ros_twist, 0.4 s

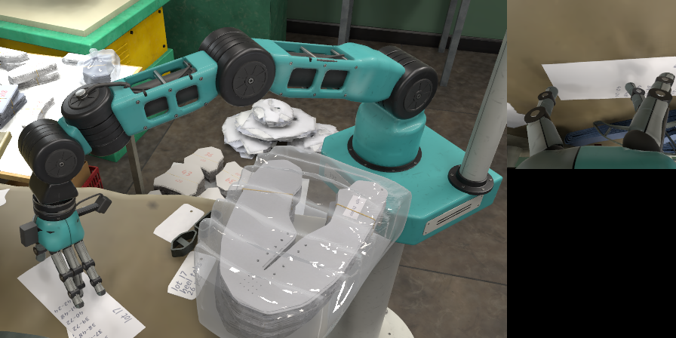R 733 8 943, 21 6 -98, -31 95 -1, 95, tips 0 -56 122, 19 85 110, 0 54 124, -19 85 110. Camera 728 622 1601, -39 -66 -64, -86 51 0

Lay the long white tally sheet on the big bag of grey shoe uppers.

twist: {linear: {x: -0.001, y: 0.002, z: -0.024}, angular: {x: 0.00, y: 0.00, z: -0.02}}
gripper: {position: 0.095}
thumb: {thumb_x: 0.000, thumb_y: 0.000, thumb_z: 0.000}
index: {index_x: 0.000, index_y: 0.000, index_z: 0.000}
middle: {middle_x: 0.000, middle_y: 0.000, middle_z: 0.000}
ring: {ring_x: 0.000, ring_y: 0.000, ring_z: 0.000}
